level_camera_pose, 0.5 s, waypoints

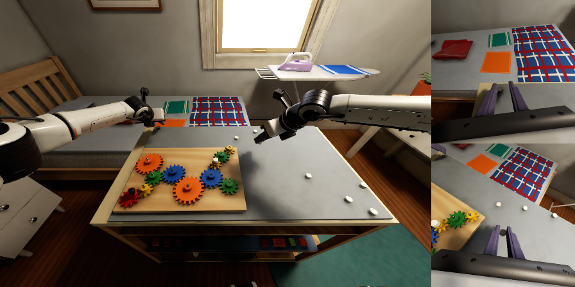R 183 392 444, -23 85 48, 90 -1 43, 19. L -297 430 616, -10 72 69, 99 0 15, 33. Base. Camera 489, 0 68 73, 100 0 0
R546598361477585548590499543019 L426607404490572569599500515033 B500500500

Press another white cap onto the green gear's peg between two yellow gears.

R516598353468585543580500560000
